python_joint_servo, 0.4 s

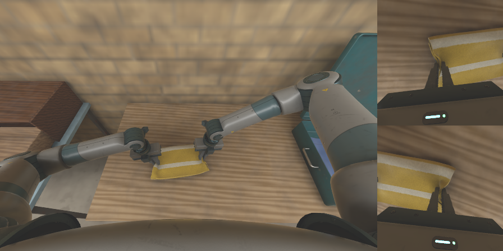R joints 80 25 -124 113 -117 52 -89, 445 -72 21, -2 14 -99, 13 -98 -14, 10. L joints 38 45 -73 123 50 -82 80, 413 172 21, 2 -14 -99, 13 -98 14, 11. Torso joints 814. Base. Head 0 54. Camera 127 1 749, 59 0 -81, 0 -100 0
right.servo_j([1.389, 0.430, -2.164, 1.972, -2.045, 0.908, -1.552])
right.gripper.move(0.010)
left.servo_j([0.666, 0.784, -1.281, 2.140, 0.868, -1.434, 1.393])
left.gripper.move(0.011)
torso.move(0.814)
base.move(0.000, 0.000, 0.000)
head.move(0.000, 0.941)

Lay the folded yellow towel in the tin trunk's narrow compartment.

right.servo_j([1.386, 0.421, -2.164, 1.969, -2.044, 0.916, -1.546])
right.gripper.move(0.006)
left.servo_j([0.669, 0.771, -1.284, 2.130, 0.869, -1.444, 1.395])
left.gripper.move(0.006)
